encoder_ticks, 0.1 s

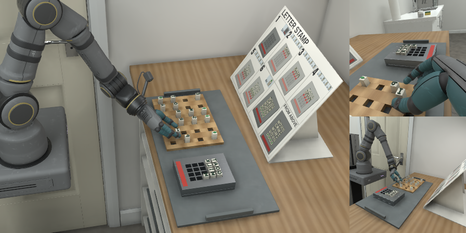R joints -24 17 -8 137 77 -50 37, 479 -32 49, 80 -1 -60, -1 -100 1, 18, tips 13 18 105, 13 61 105, 6 36 62. Torso joints 533. Base. Camera 232 -1017 913, 19 76 -63, 98 -22 3
1775,2240,1956,3612,2923,1480,2472,18,13,18,105,13,61,105,6,36,62,533,0,0,2048

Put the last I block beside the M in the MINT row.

1808,2194,1966,3524,3208,1540,2059,18,13,18,105,13,61,105,6,36,62,533,0,0,2048
